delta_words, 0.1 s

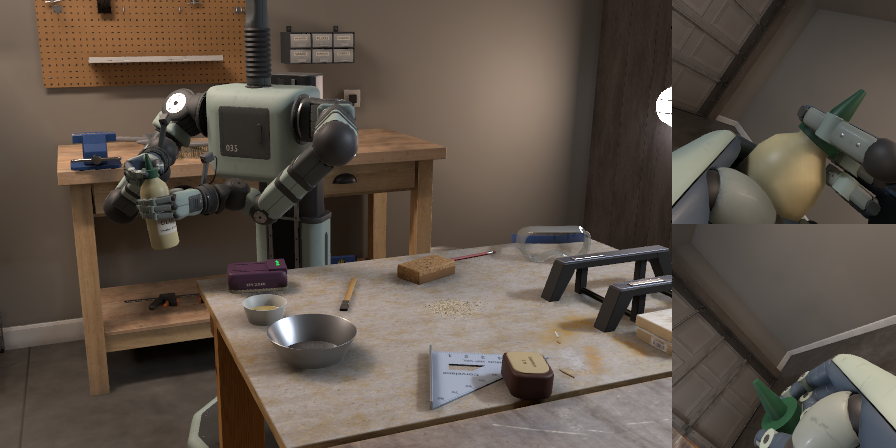R -363 273 1403, 59 4 -81, -80 12 -58, 10, tips 12 24 103, 13 55 104, 5 38 52, -9 36 48. L -387 333 1406, -100 2 -7, -6 3 100, 25, tips 10 -13 105, 14 -54 103, 3 -47 105, -10 -50 102. Camera 495, 0 26 97, 100 0 0

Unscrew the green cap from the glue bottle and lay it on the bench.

R right 3 away 2 tipnear 1 ccw 8 tipright 1 close 10t507540476i509460474m500500500r500500499 L away 1 tipaway 0 close 15t503461491i503523491m500509496r500506498
